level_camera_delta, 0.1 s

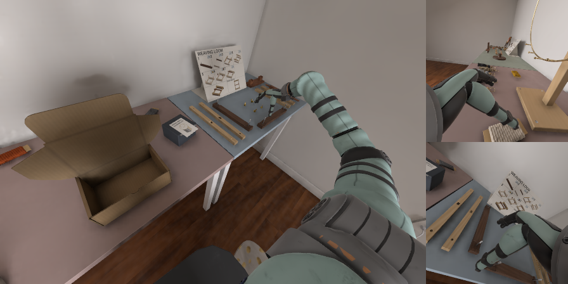R 273 351 561, -12 99 4, -47 -9 88, 81, tips 13 -10 103, 18 89 104, 3 90 105. L -743 415 -130, -75 57 32, 45 10 89, 81, tips 13 10 103, 18 -89 104, 3 -90 105. Base. Camera 531, 8 73 67, 99 -11 0

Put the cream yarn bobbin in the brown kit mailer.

R499499499500500500500t500500500i500500500m500500500 L499501499t500500500i500500500m500500500 B502494497
